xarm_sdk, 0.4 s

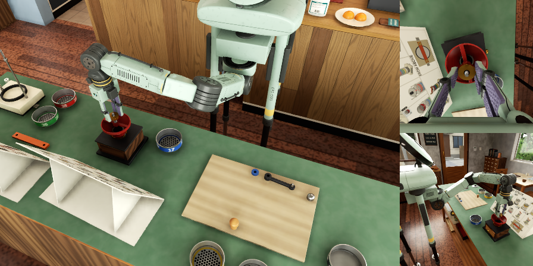R 577 -388 993, 0 0 -100, -95 31 0, 35. Base. Camera 1274 217 1812, -63 -24 -74, -33 94 -2
arm.set_servo_cartesian([577.0, -388.2, 992.9, 180.0, -0.1, -108.0])
arm.set_gripper_position(251)
base.move(0.0, 0.0, 0.0)

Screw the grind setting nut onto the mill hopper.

arm.set_servo_cartesian([577.0, -388.2, 983.7, 180.0, -0.1, -108.0])
arm.set_gripper_position(170)
base.move(-0.2, 0.1, 0.0)
